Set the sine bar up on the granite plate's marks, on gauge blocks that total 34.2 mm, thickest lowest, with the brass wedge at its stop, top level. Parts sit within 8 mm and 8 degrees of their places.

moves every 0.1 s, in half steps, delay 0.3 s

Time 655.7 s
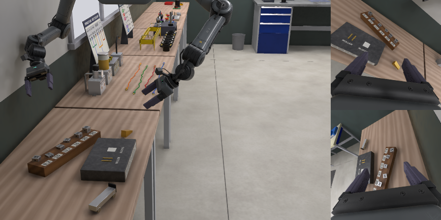C522 R359653678520564426405531501094e355605804 L476659668420559507489473596094e562572717

hold
B501503502
B505511506
B510521511
B514531516
B518541521
B521548525
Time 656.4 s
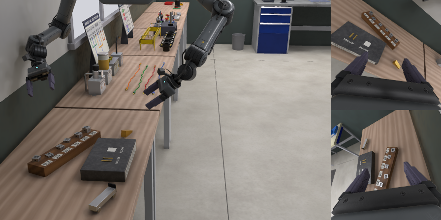C522 R362653675521564426405531500094e357605803 L480659667420559506487473595094e565572717

B524554528
B525557530
B526559531
B525559531
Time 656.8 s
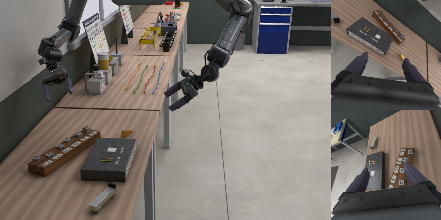C522 R384653662525564427405531494094e372605788 L502659660420560502482473595094e585572716

B524556529
B522552527
B520546524
B517538520
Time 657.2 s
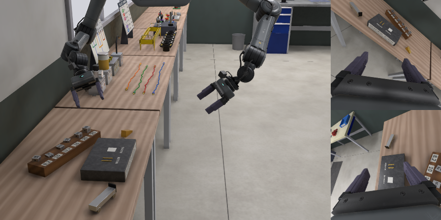C522 R421653643532564430406531485094e397605768 L539659652420560494473473593094e616572716

B513528515
B509519510
B504509505
hold
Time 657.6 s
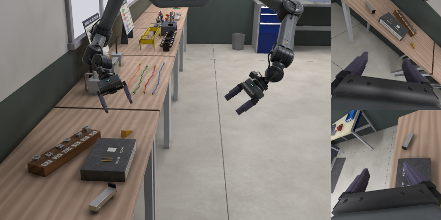C522 R455653630538564433408531478094e419605754 L571659649421560487466473590094e640572718

hold
hold
hold
hold
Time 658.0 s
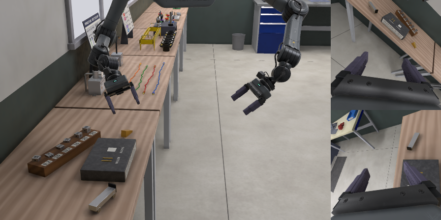C522 R460653629538564433408531477094e425605750 L575659649421559486465473590094e647572719

hold
R500502500 L500502500
R500512500e500512500 L500512500e500512500
R500528500e500530500 L500528500e500530500
R500544500e500542500 L498544501e500542500
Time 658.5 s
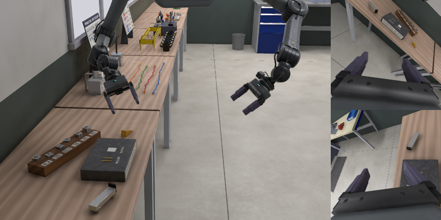C522 R460653629538564433408531477094e424605750 L575659649421559486465473590094e646572719

R500552500e502544499 L500552500e496546498
R500548500e502542499 L500548500e496544498
R500542500e500540500 L500542500e500542500
R500540500e500540500 L500540500e500540500
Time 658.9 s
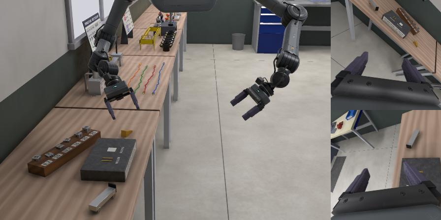C522 R460661629538564433408531477094e424610750 L575666649421560487465473590094e646577718

R500540500e500540500 L500540500e500540500
R500538500e500540500 L500538500e501540502
R500532500e498540501 L500530500e505536504
R500516500e498528501 L500516500e507524503
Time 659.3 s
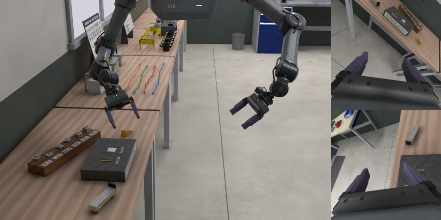C522 R460670629538564433408531477094e425619750 L575676649421559487465473590094e646587718

hold
hold
hold
hold
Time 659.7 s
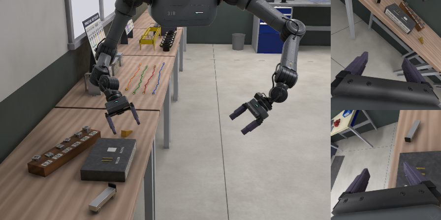C522 R460676629538564433408531477094e424627750 L575681649421559486465473590094e646594719

R487504499
R468506501
R440510499502504503500
R417514498503508508460
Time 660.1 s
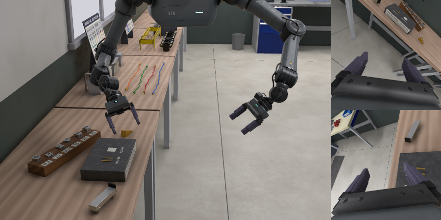C522 R459676629539564433408531477094e424627750 L575681648421559486465473590094e646594719

R400516496504512509460e476486500
R393520496505514511460e479488498
R392520497504514512500e478486496
R390520498504516512500e476486495
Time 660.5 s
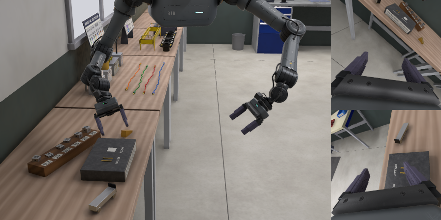C522 R445678628533566433406528481094e419625750 L575681648421559486465473590094e646594719

R389522497507516513461e477488489
R390522495507516513500e479488485
R392522494504514512500e480488482
R393524496504514512500e480488480
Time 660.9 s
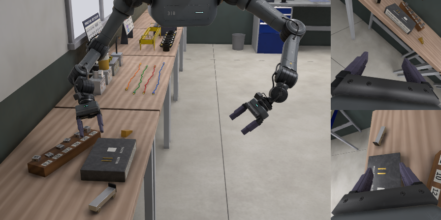C522 R424682628522570432403522491073e414622749 L575681648421559486465473590094e646594719

R393526496505516514500e482490476
R392528494505516514500e484490472
R395532495504514512500e487492465
R396536494504514512500e488494459
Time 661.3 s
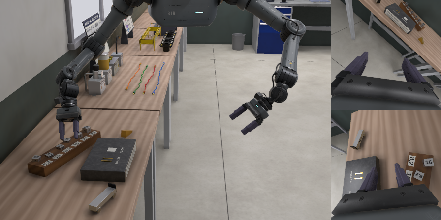C522 R397688627506575434401512504048e410619745 L575681648421559486465473590094e646594719

R407542491503512510500e491494450
R421542490502508506500e494494445
R450538492502506503500e499496451
R477528492e504498465
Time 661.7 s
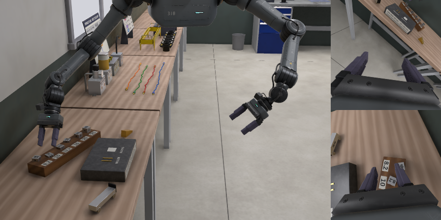C522 R376694626494576436401503514048e407617737 L575681648421559486465473590094e646594719

R495516496
R500506500
hold
hold
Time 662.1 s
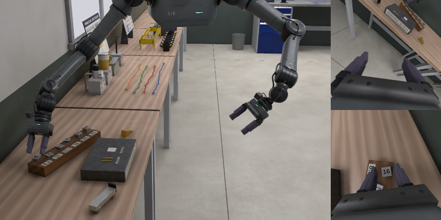C522 R364702624488577437402500518048e406616727 L575681648421559486465473590094e646594719

R500508497
R499516496498500501500
R501516494
R500514497500498500460
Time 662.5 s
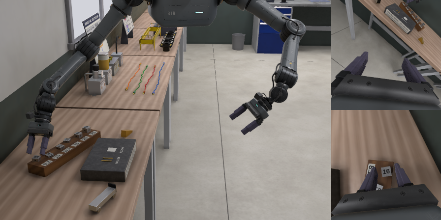C522 R364703623488577437402500518048e406616726 L575681648421559486465473590094e646594719

R500510497500498500460
R498506497500500500460
hold
R500500500500500500460
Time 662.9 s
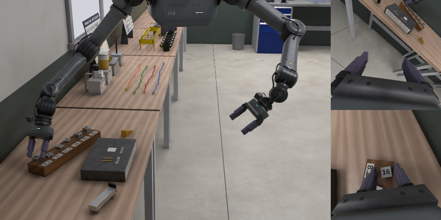C522 R364706623489576437402500518048e407616723 L575681648421559486465473590094e646594719

hold
hold
hold
hold
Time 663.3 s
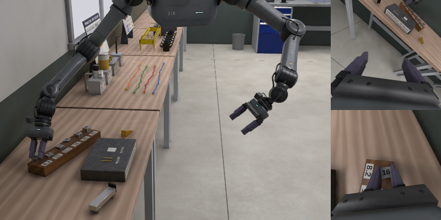C522 R364707622488576437402500518027e407616722 L575681648421559486465473590094e646594719

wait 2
R506488501
R512474503
R535464511
R563456519500498500500e507512574
R585462525e518516579
R593470526499496498500e520514572
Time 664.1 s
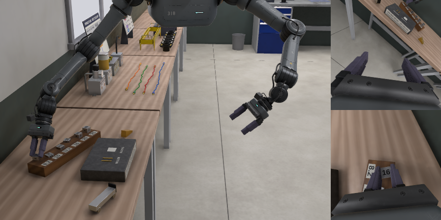C522 R365704623488576437402500518027e407616725 L575681648421559486465473590094e646594719

R599478527e524514564
R602484528500496500500e527512557 L500500500
R604490528500494500500e529512550
R603494526e531510547
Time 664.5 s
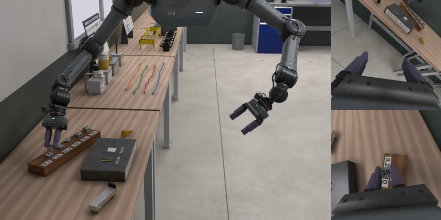C522 R382696628490577437401500516027e410619741 L575681648421559487465473590094e646594719

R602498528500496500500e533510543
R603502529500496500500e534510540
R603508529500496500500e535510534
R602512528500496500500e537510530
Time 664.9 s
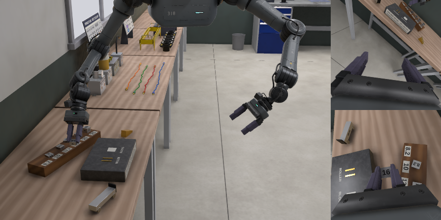C522 R405693634491577436401500513027e416622753 L575681649421559487465473590094e646594719

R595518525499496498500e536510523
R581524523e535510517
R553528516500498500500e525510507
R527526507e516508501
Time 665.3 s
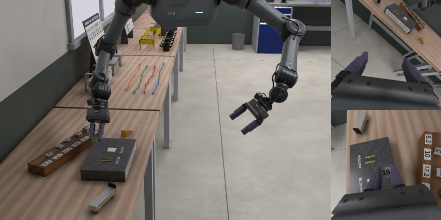C522 R427695640493577436401500510027e424624761 L575681649421559487465473590094e646594719

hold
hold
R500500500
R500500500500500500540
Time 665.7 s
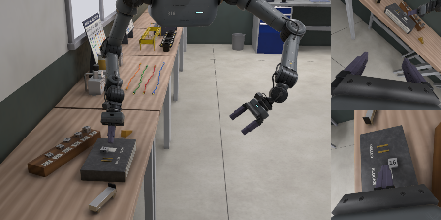C522 R440700644494577436400500509000e430626763 L575681649421559486465473590094e646594719

R490502493500502500540
R476502480500506500540
R470502472500508500540
R471502474500508500540
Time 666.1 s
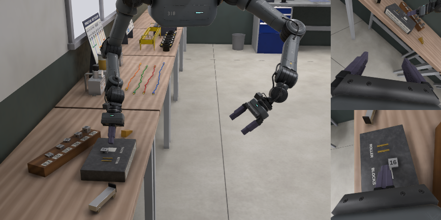C522 R440701644494577436400500509000e430626763 L575681649421559486465473590094e646594719

R480500482500506500533
R491500494
hold
hold
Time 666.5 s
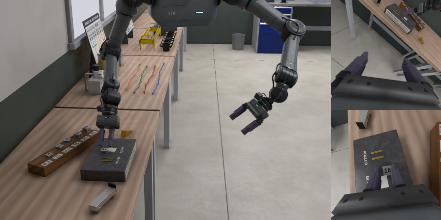C522 R434701639491577436401500514029e429628758 L575681648421559486465473590094e646594719

hold
hold
R500508497
R499518496
R499518496
